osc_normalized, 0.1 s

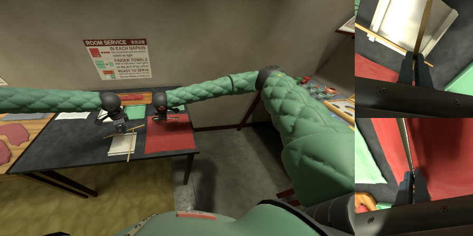R 694 23 864, 35 -1 -94, -94 2 -35, 6. L 591 247 889, 0 0 -100, 95 31 0, 6. Base. Head -7 46. Camera 140 3 1433, 69 -9 -72, -12 -99 1

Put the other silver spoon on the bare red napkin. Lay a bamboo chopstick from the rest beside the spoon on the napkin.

[-0.105, 0.003, -0.023, 0.000, 0.000, 0.000, 0.90, 0.003, -0.004, 0.006, 0.000, 0.001, -0.076, 0.92, 0.000, 0.000, 0.000, 0.000, 0.000]
